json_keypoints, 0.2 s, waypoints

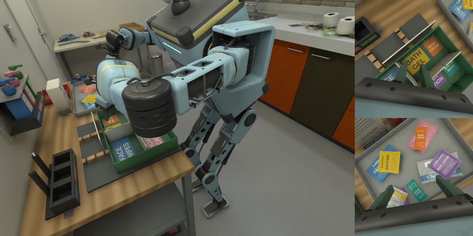R 397 -445 934, 40 -14 -91, -34 -94 -1, 110. L 460 8 938, 28 -32 -91, -75 -66 0, 30. Base. Camera 440 701 1352, -29 -75 -59, -90 42 -9
{"right": {"points": [348.8, -429.2, 1042.8, 419.0, -384.4, 934.7, 374.5, -506.5, 933.3]}, "left": {"points": [426.6, 45.8, 1047.3, 441.1, -8.6, 938.4, 479.0, 24.4, 938.5]}, "base": [0.0, 0.0, 0.000]}

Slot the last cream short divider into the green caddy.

{"right": {"points": [348.6, -429.1, 1042.9, 418.8, -384.3, 934.8, 374.3, -506.4, 933.5]}, "left": {"points": [449.9, 45.9, 1047.3, 455.2, -10.1, 938.4, 498.0, 16.2, 938.5]}, "base": [-0.1, -0.1, 0.000]}
